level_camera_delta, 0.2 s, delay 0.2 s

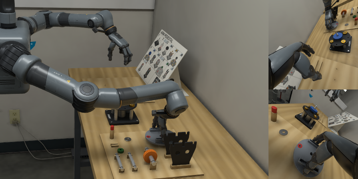R 162 817 1489, -1 100 4, -23 -5 97, 96, tips 16 -12 122, 29 103 125, 6 103 125, -18 102 121. L -38 649 1910, -1 100 0, -90 -1 44, 75, tips 17 -1 123, 28 -92 125, 6 -92 124, -13 -40 67. Base. Camera 1723, 2 39 92, 100 -6 0

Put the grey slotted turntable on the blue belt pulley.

R494476508501500500488t500524505i499488503m500489500r500497501 L500500500500500500501t500500500i500500500m500500500r500500500 B500500500
